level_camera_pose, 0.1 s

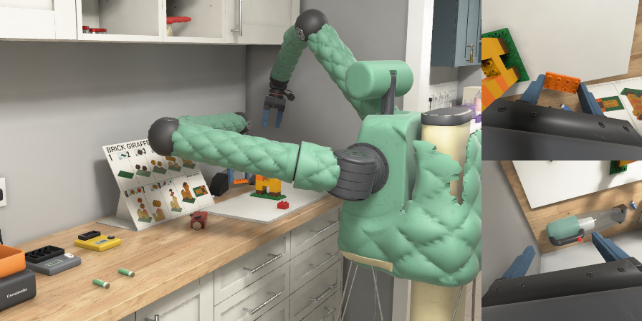R 134 316 2627, -17 98 -6, -52 -13 -84, 110. L -5 473 2235, 0 100 0, -85 0 -53, 63. Camera 576, 0 18 98, 100 0 0
R533579907483598494448487416110 L499618809500600500415500447063

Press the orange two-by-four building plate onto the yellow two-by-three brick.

R533579907483598494448486416110 L503607813500600500423500436054
